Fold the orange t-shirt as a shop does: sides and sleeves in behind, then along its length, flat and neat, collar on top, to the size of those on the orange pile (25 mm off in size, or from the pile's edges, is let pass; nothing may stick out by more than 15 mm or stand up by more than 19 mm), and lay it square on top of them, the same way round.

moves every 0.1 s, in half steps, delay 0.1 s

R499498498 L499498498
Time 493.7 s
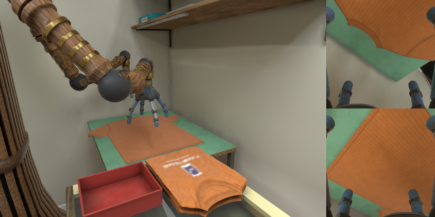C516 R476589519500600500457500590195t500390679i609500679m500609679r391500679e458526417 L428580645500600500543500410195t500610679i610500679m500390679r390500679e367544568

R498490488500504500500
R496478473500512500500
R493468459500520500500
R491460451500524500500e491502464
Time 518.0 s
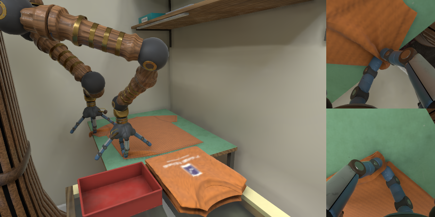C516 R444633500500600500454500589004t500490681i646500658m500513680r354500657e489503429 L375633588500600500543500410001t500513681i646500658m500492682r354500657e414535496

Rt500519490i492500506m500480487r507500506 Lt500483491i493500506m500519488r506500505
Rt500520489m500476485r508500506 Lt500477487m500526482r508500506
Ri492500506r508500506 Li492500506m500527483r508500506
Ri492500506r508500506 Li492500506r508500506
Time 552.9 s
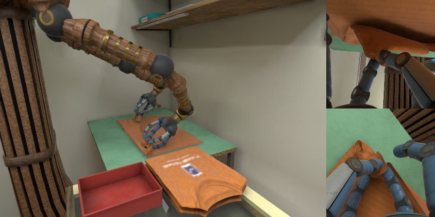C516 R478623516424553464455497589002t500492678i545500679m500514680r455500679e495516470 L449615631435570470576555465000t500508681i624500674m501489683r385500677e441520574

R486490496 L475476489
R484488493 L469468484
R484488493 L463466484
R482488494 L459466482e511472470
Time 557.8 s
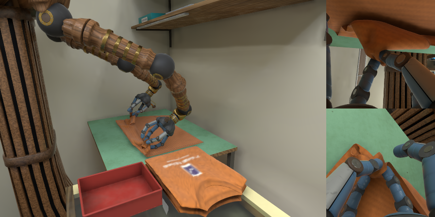C516 R475623515423553464455497589002t500492678i545500679m500514680r455500679e496516468 L440615624435569469575555465000t500508681i624500674m501489683r385500677e442518564

hold
hold
hold
hold
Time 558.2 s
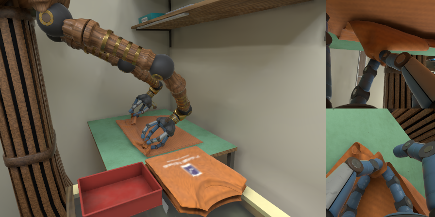C516 R475623515424553464455497589002t500492678i545500679m500514680r455500679e496516468 L441616625435570469576555465000t500508681i624500674m501489683r385500677e442518565

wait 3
R497498500
hold
hold
L500504503504496502500
L503508503507492505500
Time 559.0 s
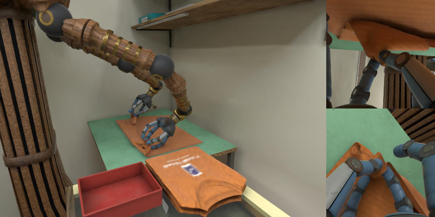C516 R475623515424553464455497589002t500492678i545500679m500514680r455500679e496516468 L441616625435570469576556466000t500508681i624500674m501489683r385500677e442518565

L505510503509490508500
L507510505512488508500
L507512505514486507500
L508514506515484509500
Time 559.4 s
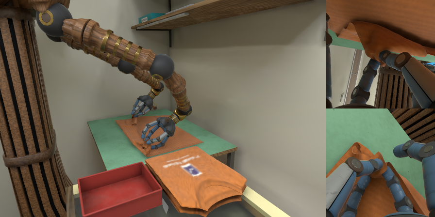C516 R475623515424553464455497589002t500492678i545500679m500514680r455500679e496516468 L443619626433568469575563478000t500508681i624500674m502489683r385500677e441520569

L509514505515484509500
L509514505515484509500
L509514505513484510500
L509514505513484510500
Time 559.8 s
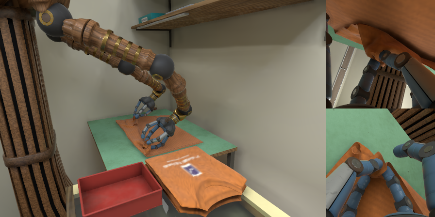C516 R475623515424553464455497589002t500492678i545500679m500514680r455500679e496516468 L446622627432566469571570494000t500508681i624500674m502489683r385500677e440523575

L508514506515484509500
L507512505514486507500
L504510502509488505500
L503506503508490504500
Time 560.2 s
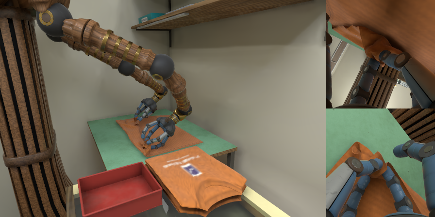C516 R475623515424553464455497589002t500492678i545500679m500514680r455500679e496516468 L448625627431565468566575508000t500508681i624500674m502489683r385500677e439525581

L500502503
hold
L497500500500500500500
hold
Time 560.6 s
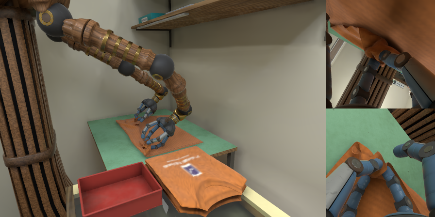C516 R475623515424553464455497589002t500492678i545500679m500514680r455500679e496516468 L448626628431564467565575512000t500508681i624500674m502489683r385500677e438525583

hold
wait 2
L496496501
Le503494516
hold
